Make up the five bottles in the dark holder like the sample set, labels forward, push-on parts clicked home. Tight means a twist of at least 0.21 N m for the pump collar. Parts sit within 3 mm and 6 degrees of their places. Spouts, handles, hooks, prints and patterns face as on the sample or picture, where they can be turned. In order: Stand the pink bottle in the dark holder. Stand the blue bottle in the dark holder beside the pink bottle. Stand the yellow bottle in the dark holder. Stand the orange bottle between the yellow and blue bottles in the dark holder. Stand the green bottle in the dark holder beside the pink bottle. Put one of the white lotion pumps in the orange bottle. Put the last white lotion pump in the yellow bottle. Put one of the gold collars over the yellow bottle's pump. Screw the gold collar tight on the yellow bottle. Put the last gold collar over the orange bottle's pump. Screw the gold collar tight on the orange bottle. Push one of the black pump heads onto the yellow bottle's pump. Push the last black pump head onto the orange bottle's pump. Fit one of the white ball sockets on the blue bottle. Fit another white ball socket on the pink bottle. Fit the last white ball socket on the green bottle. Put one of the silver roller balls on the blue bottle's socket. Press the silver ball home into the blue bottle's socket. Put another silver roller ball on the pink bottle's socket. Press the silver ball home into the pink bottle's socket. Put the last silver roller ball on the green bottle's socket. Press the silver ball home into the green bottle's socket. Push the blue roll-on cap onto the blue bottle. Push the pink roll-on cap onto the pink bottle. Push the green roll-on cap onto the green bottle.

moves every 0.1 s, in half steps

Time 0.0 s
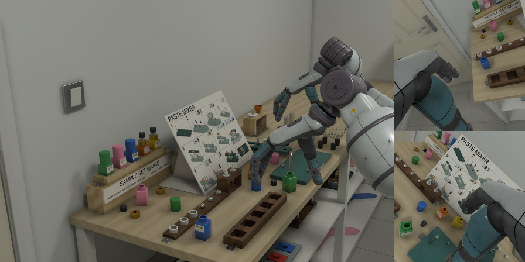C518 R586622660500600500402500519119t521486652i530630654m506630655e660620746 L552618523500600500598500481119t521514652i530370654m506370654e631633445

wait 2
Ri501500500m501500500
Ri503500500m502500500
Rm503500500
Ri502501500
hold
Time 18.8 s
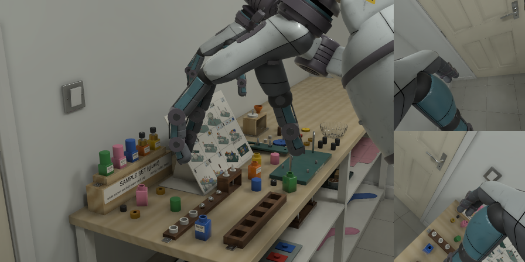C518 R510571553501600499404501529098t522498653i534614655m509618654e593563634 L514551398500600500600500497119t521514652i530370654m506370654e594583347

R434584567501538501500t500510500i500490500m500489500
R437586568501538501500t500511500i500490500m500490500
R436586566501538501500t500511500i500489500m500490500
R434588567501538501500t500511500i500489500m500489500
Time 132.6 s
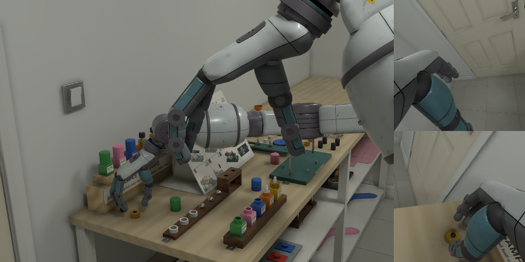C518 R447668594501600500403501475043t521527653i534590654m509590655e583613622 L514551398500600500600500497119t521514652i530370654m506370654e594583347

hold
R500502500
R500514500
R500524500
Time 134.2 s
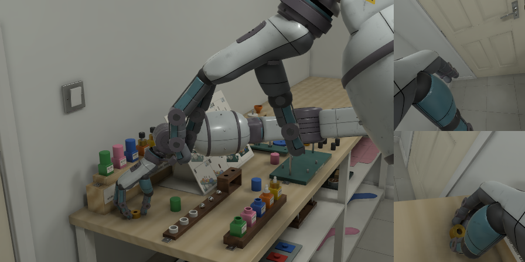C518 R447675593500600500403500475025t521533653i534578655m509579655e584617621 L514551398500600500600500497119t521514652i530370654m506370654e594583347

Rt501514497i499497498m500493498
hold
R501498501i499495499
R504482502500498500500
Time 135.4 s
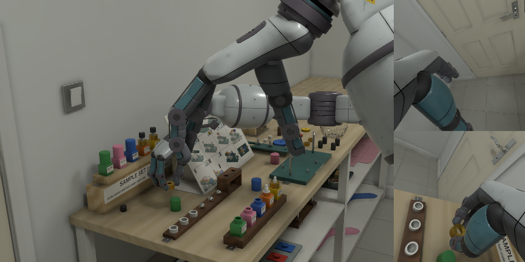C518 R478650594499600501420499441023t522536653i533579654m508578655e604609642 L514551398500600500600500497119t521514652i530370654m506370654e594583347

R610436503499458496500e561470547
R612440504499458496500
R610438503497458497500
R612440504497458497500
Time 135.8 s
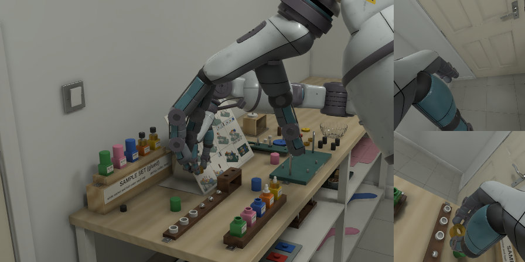C518 R501638595499600500440499420023t522536653i533579654m508578655e617604651 L514551398500600500600500497119t521514652i530370654m506370654e594583347

R610438503500460497500
R610440503499460496500e557468530
R612442502499458496500e554468527
R614448505499456496500
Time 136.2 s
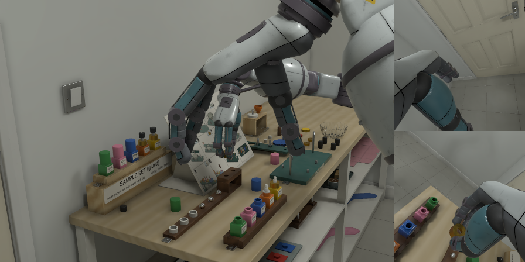C518 R523626595499600500465500406023t522536653i533579654m508578655e629598658 L514551398500600500600500497119t521514652i530370654m506370654e594583347

R616464503499456496500
R614500505499458496500
R606540504500462497500
R581582503500470497500
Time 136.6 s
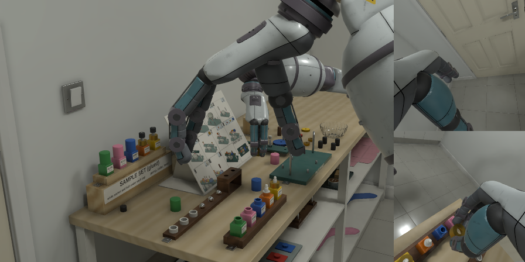C518 R546628596499600501492501400023t522536653i533579654m508578655e643595662 L514551398500600500600500497119t521514652i530370654m506370654e594583347

R551608503497480497500
R525612501499490496500t499514496
R508598500500496497500e510504502
R501572499e503504500
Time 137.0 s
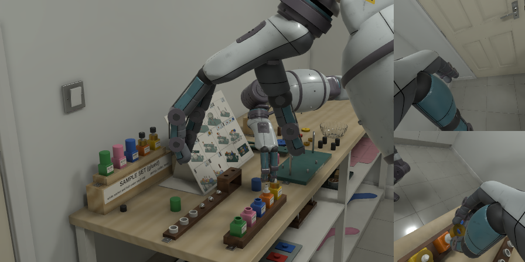C518 R550649596501600500499500400023t521536653i533579654m508578655e649596663 L514551398500600500600500497119t521514652i530370654m506370654e594583347

R500548500
R503524500
R500508500
hold
hold
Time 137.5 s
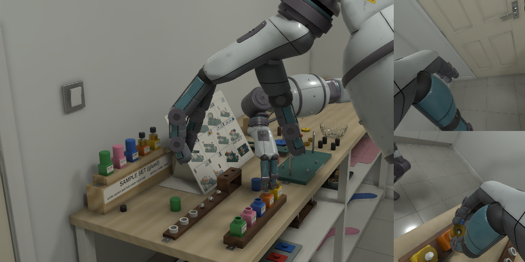C518 R551654596501600500499500400023t521535653i533578654m508578655e649597663 L514551398500600500600500497119t521514652i530370654m506370654e594583347

R500502500498500504500
R500506500498500507500
R501514501500500506500
R500520500
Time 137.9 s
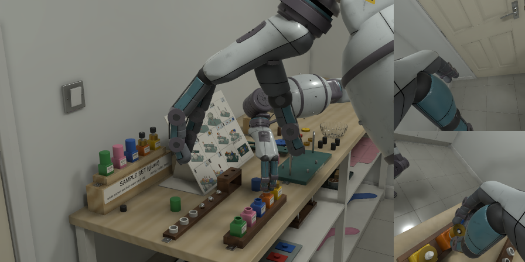C518 R550655596498600500499500400023t521535653i533578654m508578655e651596664 L514551398500600500600500497119t521514652i530370654m506370654e594583347

R499520499
R497516500
R499510501
hold
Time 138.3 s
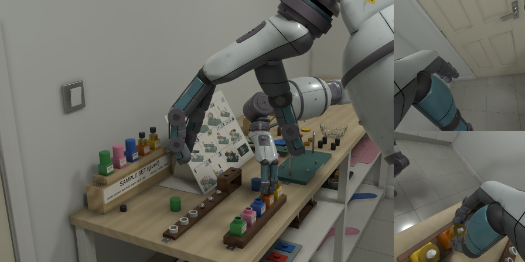C518 R550658596497600500499500400022t521536653i533579654m508578655e650597664 L514551398500600500600500497119t521514652i530370654m506370654e594583347

hold
hold
R500504500
R501502501
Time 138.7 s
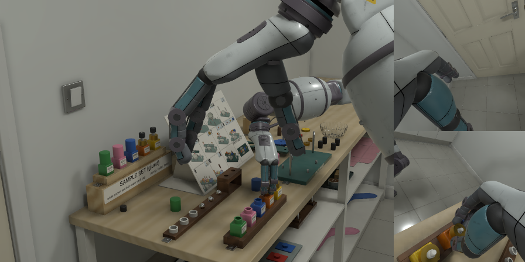C518 R550658596497600500499500400022t521536653i533579654m508578655e650597664 L514551398500600500600500497119t521514652i530370654m506370654e594583347

R501504504
R503506506
R501506501
R499508499
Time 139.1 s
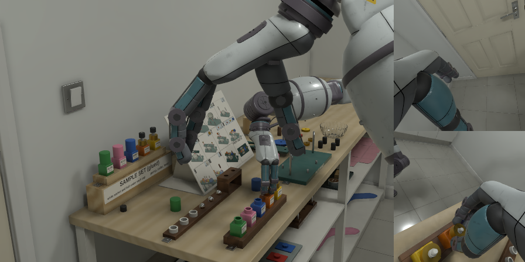C518 R551658596497600500499500400022t521536653i533579654m508578655e651597664 L514551398500600500600500497119t521514652i530370654m506370654e594583347

hold
hold
hold
R501502501
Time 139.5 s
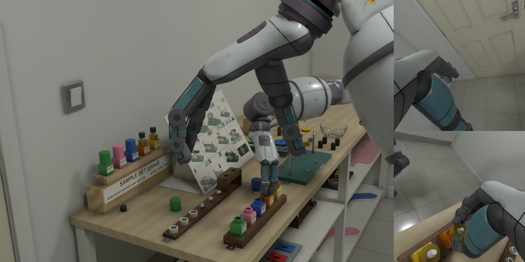C518 R550658596497600500499500400022t521536653i533579654m508579655e651597664 L514551398500600500600500497119t521514652i530370654m506370654e594583347

R501498501
R500498503497500503500
R501496504493500504500
R503496503490500507500
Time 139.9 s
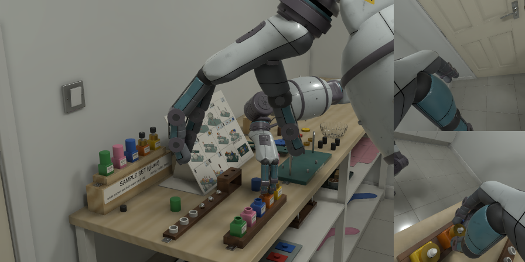C518 R550657596496600498499498400022t521536653i533579654m508578655e652596664 L514551398500600500600500497119t521514652i530370654m506370654e594583347

R503496503491500505500
R501502501
R501508501499500501500
R500512500
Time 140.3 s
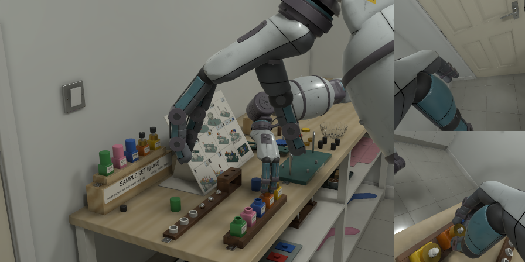C518 R551658597493600494499494400022t521536653i533579654m508578655e654595664 L514551398500600500600500497119t521514652i530370654m506370654e594583347

R500510500
R500506500
hold
hold
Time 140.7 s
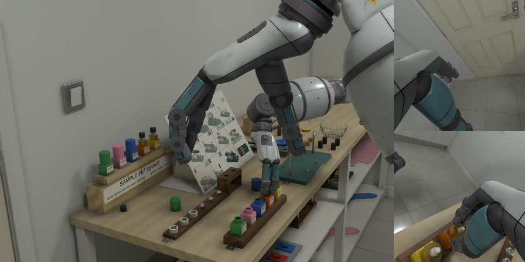C518 R551658597493600494499494400022t520536653i533579654m508579655e654596664 L514551398500600500600500497119t521514652i530370654m506370654e594583347

hold
R499504499500518500500t501520495i499490497m500488496
R497504497500540500500t501522494i499488496m500487495
R499502499500564500500
R500502497500578500500t501523494i498489497
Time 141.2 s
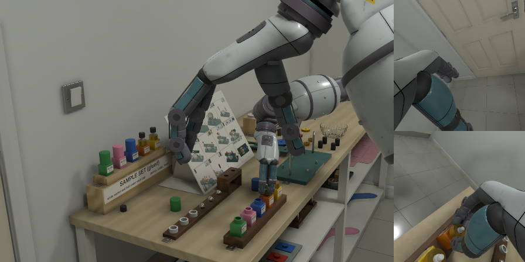C518 R550659596493600496475494403022t520536653i534577654m509578655e660592665 L514551398500600500600500497119t521514652i530370654m506370654e594583347

R500504497499580501500
R499504499500570503500t502523493
R499504499500562503500
R499504499500560503500
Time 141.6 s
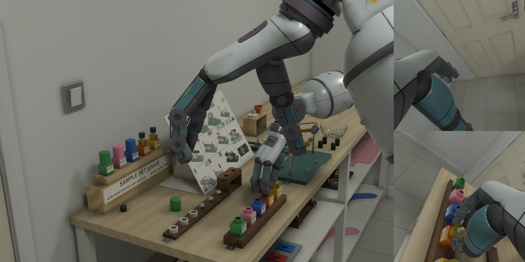C518 R551659596492600501431495428022t520536653i534577654m509578655e670584666 L514551398500600500600500497119t521514652i530370654m506370654e594583347

R499504499499558501500
R499502499499558501500
R499502499500558503500
R499504499500558503500t504523494
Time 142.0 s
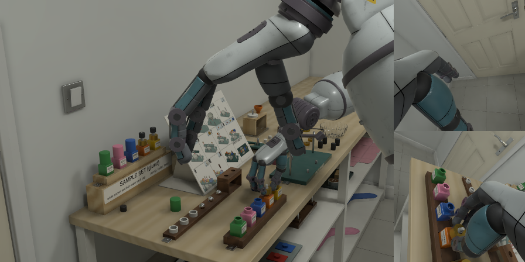C518 R551659596493600504408495461022t519536653i534577654m509578655e672582666 L514551398500600500600500497119t521514652i530370654m506370654e594583347

R499504499501564501500
R497502497501574501500
R497502497501582501500
R496504498501590501500
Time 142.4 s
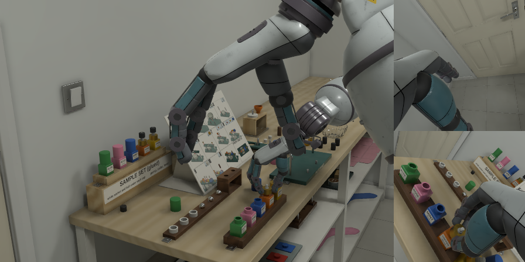C518 R551659596495600507401495509022t520536653i534577654m509578655e666588666 L514551398500600500600500497119t521514652i530370654m506370654e594583347

R496504498501598501500e392580482
R496502498503602500500
R494502497504602499500
R497502497504586499500
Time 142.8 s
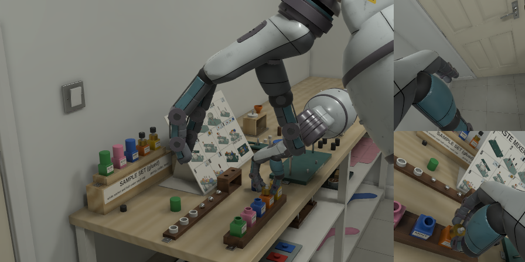C518 R550659596501600508429495570022t520536653i534577654m509578655e644604661 L514551398500600500600500497119t521514652i530370654m506370654e594583347

R497502497504562499500e415546466
R499502499504536499500t502512497i499494498m500493497e447510480
R500502500501518499500t500499500i500499500m500499500
R500502500501506499500i500501500m500501500
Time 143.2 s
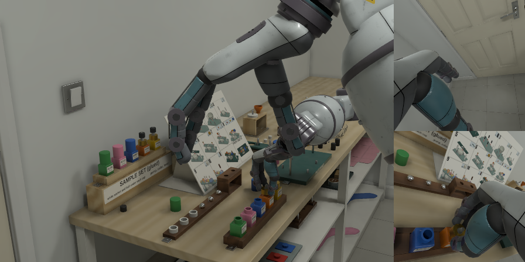C518 R550658596503600508454494588023t520535653i534578654m509579655e632609657 L514551398500600500600500497119t521514652i530370654m506370654e594582347

hold
Rt500500499i500501500m500501500
R500502500t500499500i500501500m500501500
Rt500495500i500505500m500505500
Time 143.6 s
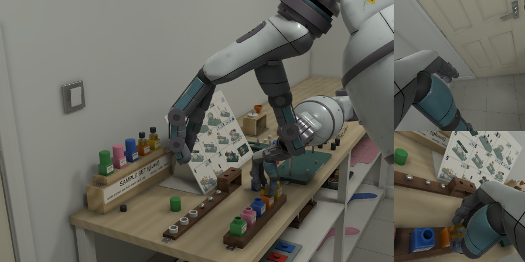C518 R550659596504600509454494589027t520533653i534580654m509581655e632609657 L514551398500600500600500497119t521514652i530370654m506370654e594582347

Rt501493500i499508500m500508499
Rt501496500m500506499
Rt501499500i500503500m500502500
hold
Rt500501500i500499500m500499500
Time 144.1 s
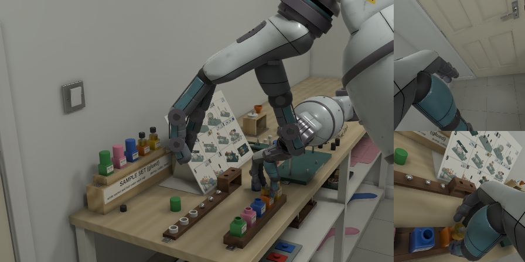C518 R550659596504600509454494589039t521528653i534587654m509587655e632609657 L514551398500600500600500497119t521514652i530370654m506370654e594582347

R500500500499490501500
R501498501493472504500
R503496503489446502500
R504494504486422502500
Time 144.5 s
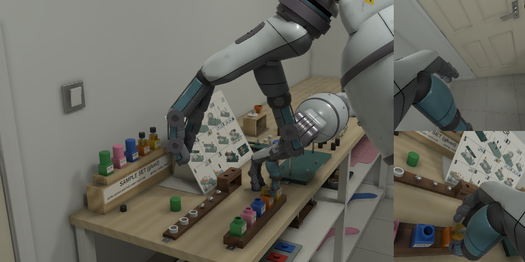C518 R550659596502600506438497578037t521529653i534586654m509587655e640605660 L514551398500600500600500497119t521514652i530370654m506370654e594583347

R504496504487408501500
R501496504492402500500
R500496503494402500500
R499498501496410501500
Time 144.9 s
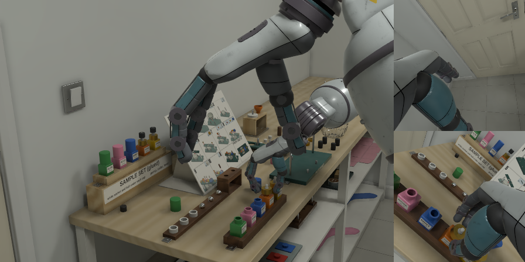C518 R550658596502600502403502524037t521529653i534586654m509587655e662590666 L514551398500600500600500497119t521514652i530370654m506370654e595582347

R500500503496420501500
R500500503496426501500
R500500503496430501500
R497498503496432501500
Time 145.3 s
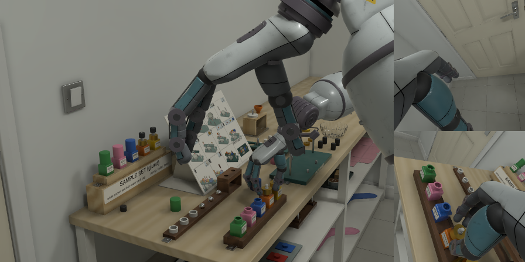C518 R551658596501600501405502470037t521529653i534586654m509587655e669584666 L514551398500600500600500497119t521514652i530370654m506370654e594582347

R497498503497434500500
R496498501499434501500
R497500500497430500500
R497500500497428500500
